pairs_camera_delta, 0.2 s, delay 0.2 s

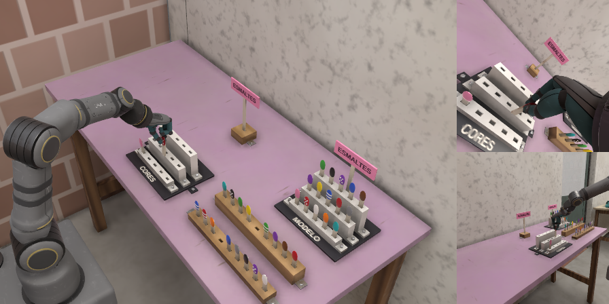R -189 -36 1439, 4 74 68, 84 -40 38, 0, tips 12 32 105, 15 44 106, 5 37 55. Base. Camera 1046, 0 -75 -66

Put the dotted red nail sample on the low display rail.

position x=-54 y=+7 z=+42 rotation rx=+0.4 ry=+0.2 rz=+0.1 thumb thumb_x=+3 thumb_y=+8 thumb_z=-3 index index_x=+1 index_y=-8 index_z=-3 middle middle_x=+0 middle_y=+0 middle_z=+0 | base forward=+0 left=+0 turn_left=+0.0
